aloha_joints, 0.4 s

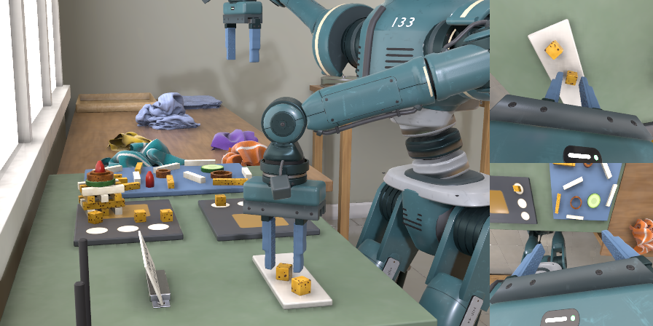R joints 0 115 29 128 -53 96 -134, 285 -304 303, 0 0 -100, 0 -100 0, 110. L joints 92 48 -109 84 -86 73 -102, 517 298 37, -1 0 -100, 69 -73 -1, 32. Torso joints 416. Base. Camera 999 1126 382, -44 -87 -20, -89 45 0
[1.608, 0.834, -1.906, 1.458, -1.506, 1.275, -1.777, 0.29, 0.007, 2.000, 0.508, 2.227, -0.920, 1.671, -2.338, 1.00, 0.416, 0.000, 0.000, 0.000]

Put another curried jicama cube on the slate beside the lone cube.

[1.595, 0.829, -1.913, 1.454, -1.515, 1.257, -1.770, 0.29, 0.007, 2.001, 0.509, 2.226, -0.918, 1.672, -2.339, 1.00, 0.416, 0.000, 0.000, 0.000]
